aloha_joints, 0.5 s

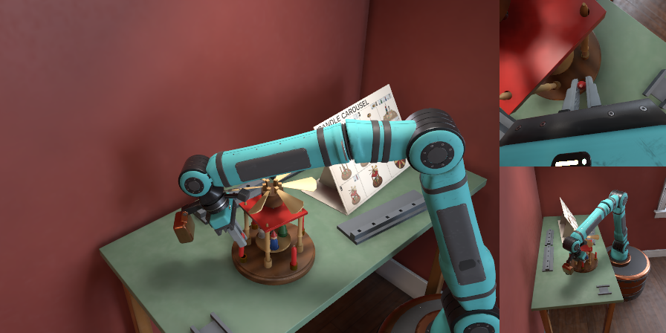R joints -42 16 91 2 100 -4, 537 438 107, -36 -27 -89, -71 70 8, 13. Camera -178 1022 961, 63 -55 -56, -68 -74 -4
[-0.730, 0.275, 1.580, 0.041, 1.751, -0.078, 0.12]

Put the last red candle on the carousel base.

[-0.734, 0.281, 1.591, 0.028, 1.742, -0.070, 0.09]
